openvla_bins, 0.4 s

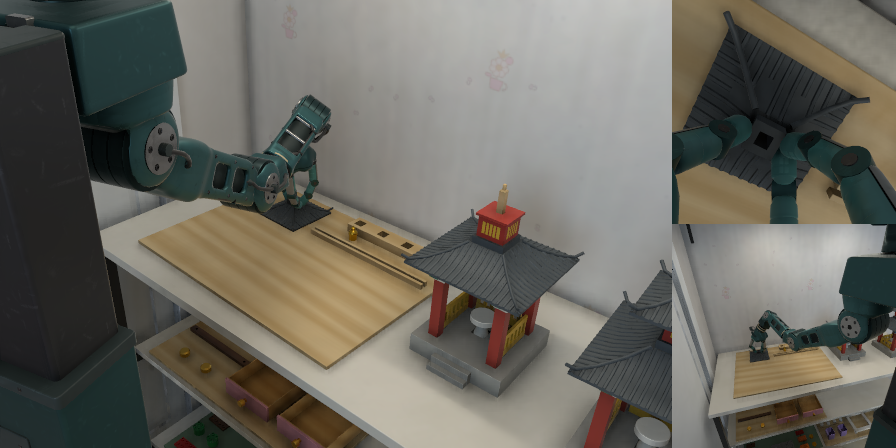R -84 -54 1464, 7 81 58, 72 36 -59, 15, tips 0 -35 152, 5 3 153, -6 4 153. Base. Camera 732, 2 -87 -50

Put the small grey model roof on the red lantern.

129 125 126 128 128 128 42 128 133 126 122 125 122 134 124 123 128 128 128
